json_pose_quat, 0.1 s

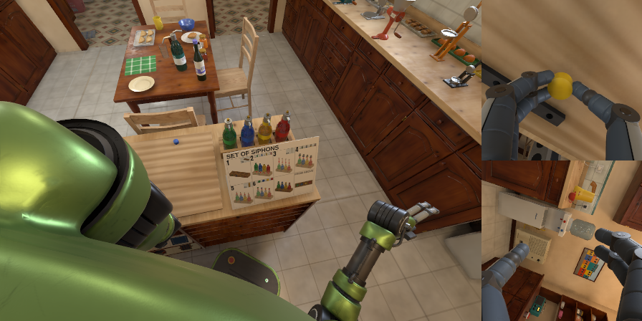R 513 -437 249, 64 -73 -24, 42 7 91, 80, tips 0 -49 145, 12 47 146, -12 48 146. L 204 645 61, -11 4 -99, 93 -36 -11, 19, tips 0 19 144, 12 -17 146, -12 -18 146. Base. Camera 93 33 885, 47 24 -85, 45 -89 0
{"right": {"position": [0.513, -0.437, 0.249], "rotation": [0.608, 0.673, 0.407, 0.107], "gripper": 0.080, "thumb": [0.000, -0.049, 0.145], "index": [0.012, 0.047, 0.146], "middle": [-0.012, 0.048, 0.146]}, "left": {"position": [0.204, 0.645, 0.061], "rotation": [0.047, -0.825, -0.563, 0.032], "gripper": 0.019, "thumb": [0.000, 0.019, 0.144], "index": [0.012, -0.017, 0.146], "middle": [-0.012, -0.018, 0.146]}, "base": [0.000, 0.000, 0.000]}

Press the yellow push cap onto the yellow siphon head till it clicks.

{"right": {"rotation": [0.607, 0.673, 0.407, 0.108], "thumb": [0.000, -0.050, 0.145], "index": [0.012, 0.048, 0.146], "middle": [-0.012, 0.049, 0.146]}, "left": {"position": [0.248, 0.607, 0.099], "rotation": [0.047, -0.824, -0.563, 0.033], "gripper": 0.005, "thumb": [0.000, -0.002, 0.135], "index": [0.012, -0.001, 0.140], "middle": [-0.012, 0.001, 0.139]}}
